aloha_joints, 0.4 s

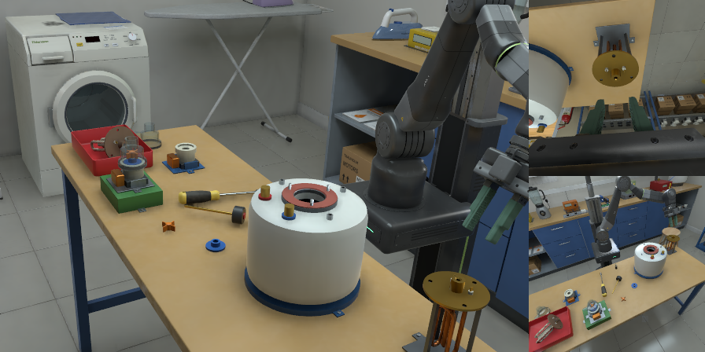R joints -79 37 69 -33 69 84, 334 554 247, 52 5 -85, -10 99 0, 36. Torso joints 374. Camera 1012 1150 698, -40 -82 -42, -91 42 5
[-1.384, 0.642, 1.197, -0.569, 1.196, 1.467, 0.33, 0.374]

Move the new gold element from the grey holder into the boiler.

[-1.370, 0.696, 1.318, -0.707, 1.036, 1.607, 0.33, 0.374]
